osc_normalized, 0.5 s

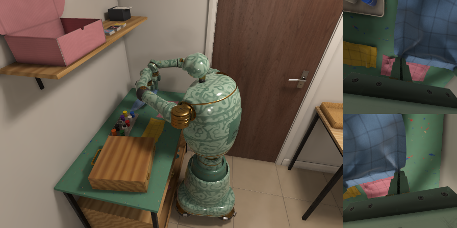R 638 -202 908, -6 -3 -100, 35 -94 1, 3. L 576 -46 910, -7 -4 -100, 36 -93 1, 3. Base. Camera -358 926 1750, 48 -64 -60, -81 -59 -2

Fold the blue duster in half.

[-0.171, -0.056, 0.327, -0.014, 0.057, -0.003, 0.89, -0.177, -0.061, 0.330, -0.011, 0.047, 0.002, 0.91, 0.000, 0.000, 0.000]
